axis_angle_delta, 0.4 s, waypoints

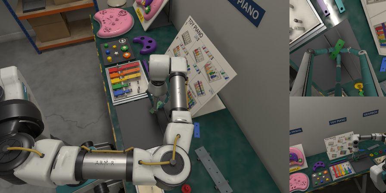R 540 -58 25, -1 2 -100, 34 -94 -2, 18, tips 0 -16 198, 10 10 199, -11 11 198. Base. Camera 304 -490 812, 22 54 -82, 90 -44 -5

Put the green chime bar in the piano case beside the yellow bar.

position: 0.1 -0.1 -0.2; rotation: -0.90 -0.20 -0.38 0.2; gripper: 0.0; thumb: 0.0 0.8 -0.2; index: -0.7 -0.8 -0.3; middle: 0.4 -0.7 -0.2
base: 0.0 0.0 0.0
